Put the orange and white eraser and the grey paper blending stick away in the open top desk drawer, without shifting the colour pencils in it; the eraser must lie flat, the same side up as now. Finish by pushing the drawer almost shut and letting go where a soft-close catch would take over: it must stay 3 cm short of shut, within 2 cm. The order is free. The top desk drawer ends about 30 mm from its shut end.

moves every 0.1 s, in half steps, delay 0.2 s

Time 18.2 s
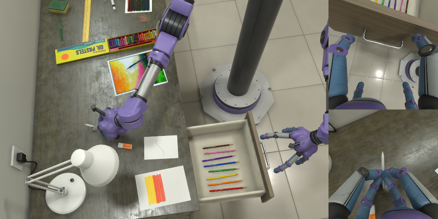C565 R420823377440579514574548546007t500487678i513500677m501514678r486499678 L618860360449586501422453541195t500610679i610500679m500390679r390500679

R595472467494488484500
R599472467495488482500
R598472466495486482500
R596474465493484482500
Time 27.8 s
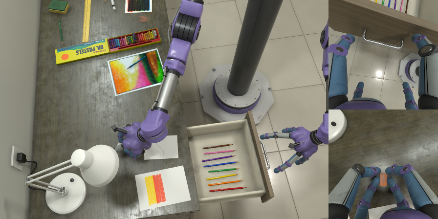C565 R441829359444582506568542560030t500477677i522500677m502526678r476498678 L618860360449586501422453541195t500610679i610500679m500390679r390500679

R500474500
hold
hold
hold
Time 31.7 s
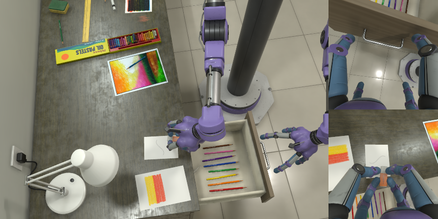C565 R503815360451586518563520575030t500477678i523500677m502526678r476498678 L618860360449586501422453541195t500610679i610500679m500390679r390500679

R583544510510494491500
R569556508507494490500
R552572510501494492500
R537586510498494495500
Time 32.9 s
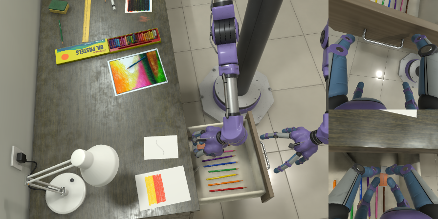C565 R524861366452587507554524580030t500477678i523500677m502526678r476498678 L618860360449586501422453541195t500610679i610500679m500390679r390500679

R481536505486500507500
R490524502492500503500
R494510498
hold
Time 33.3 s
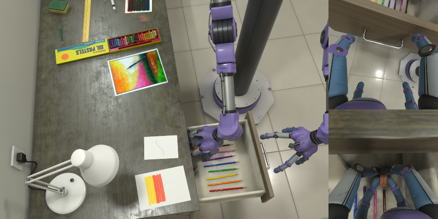C565 R519871367446584496552537577030t500477678i523500677m502526678r476498678 L618860360449586501422453541195t500610679i610500679m500390679r390500679

Rt500498500i503500500m498500499r499502499
R500498500t500493501i507500502m498504501r495502501
R500498500499500502500t500491501i510500502m498507501r492502501
R501498498r493501501
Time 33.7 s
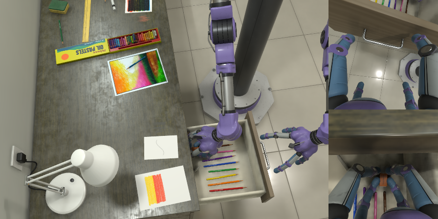C565 R518872367447584496552537577034t500474678i525500677m501528678r474499678 L618860361449586501422453541195t500610679i610500679m500390679r390500679

hold
hold
Rt500499500i501500500
hold
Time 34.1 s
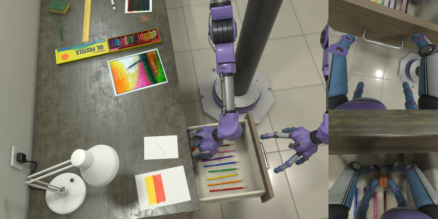C565 R518871367446584495552538576046t500467679i533500679m500533679r467500679 L618860360449586501422453541195t500610679i610500679m500390679r390500679

R502496501501500498500
R510482502506500496500
R519466502514500493500
R529450499522502490500
R532438496524504489500
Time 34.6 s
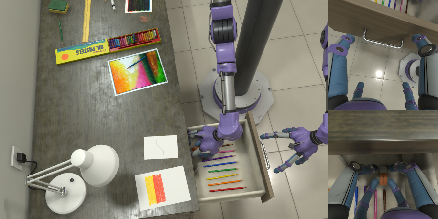C565 R521868367448586499553533578047t500467679i533500679m500533679r467500679 L618860360449586501422453541195t500610679i610500679m500390679r390500679

R529422493522504490500
R522410490520506494500
R513402484517508496500
R507402479513508501500 L500500500
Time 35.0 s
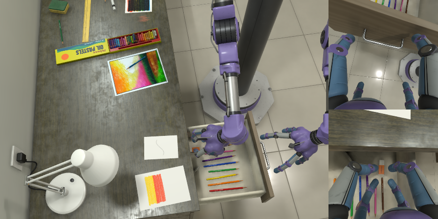C565 R527852366455588513557517581047t500467679i533500679m500533679r467500679 L618860361449586501422453541195t500610679i610500679m500390679r390500679

R497414477506506507500
R488430473502504512500
R472444468496502514500
R460454467490502513500
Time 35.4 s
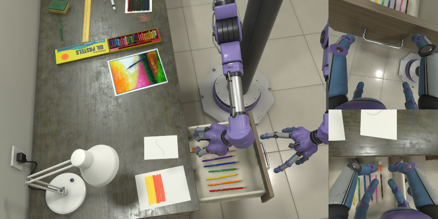C565 R527836362453586519559515579047t500467679i533500679m500533679r467500679 L618860361449586501422453541195t500610679i610500679m500390679r390500679

R449458476484502511500
R443456486482500507500
R442454499481500505500
R442452508481500503500
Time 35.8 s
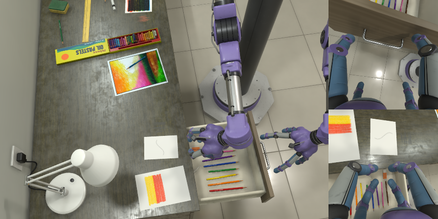C565 R516824356446584511559528576047t500467679i533500679m500533679r467500679 L618860361449586501422453541195t500610679i610500679m500390679r390500679

R451458513485498500500
R461466514489498500500
R479480508493500501500
R494494504497500501500
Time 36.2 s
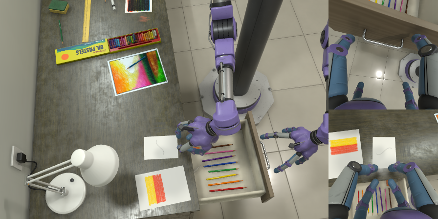C565 R506815357446584500558537573047t500467679i533500679m500533679r467500679 L618860361449586501422453541195t500610679i610500679m500390679r390500679

R500500500
hold
L498500499
L490500498502500501500
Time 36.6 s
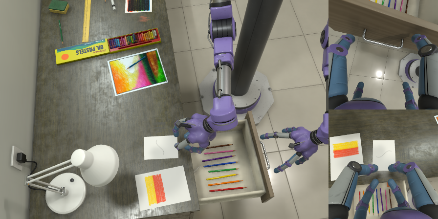C565 R505814358446584499558538572047t500467679i533500679m500533679r467500679 L618860361449586501422453541195t500610679i610500679m500390679r390500679

L479502498501500503500
L473504497500500504500
L468504497499500506500
L456504496499498506500
